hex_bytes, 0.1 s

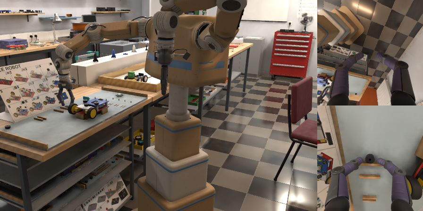R -522 552 1648, 0 100 0, 89 0 -45, 34, tips 0 -26 146, 0 25 147. L 25 287 1044, 0 100 0, -9 0 -100, 31, tips 0 24 146, 0 -23 147. Base. Camera 588, 0 32 95, 100 -2 0

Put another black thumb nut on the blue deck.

7FE802812800800800BAD800800800800800800800800800800800800C13800800800800800800800800800
